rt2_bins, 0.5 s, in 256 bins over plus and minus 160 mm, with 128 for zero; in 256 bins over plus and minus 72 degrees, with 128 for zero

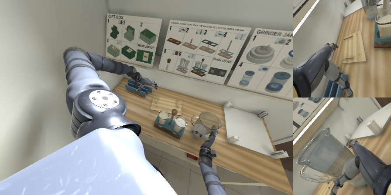R 592 70 100, 38 92 0, 92 -38 1, 96, tips 15 -36 106, 21 130 107, 4 130 108, -13 131 104, -31 125 84. L 418 529 187, 0 0 -100, -92 40 0, 96, tips 15 36 106, 21 -130 107, 4 -131 108, -13 -131 105, -31 -124 85. Base. Head 55 50. Camera 94 64 776, 37 53 -77, 82 -57 0

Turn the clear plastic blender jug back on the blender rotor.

0 109 87 131 128 128 128 0 128 128 128 128 128 128 128 128 128 128 128 128 128 128 128 119 75 160 128 128 133 0 128 128 128 128 128 128 128 128 128 128 128 128 128 128 128 128 128 128 128 128
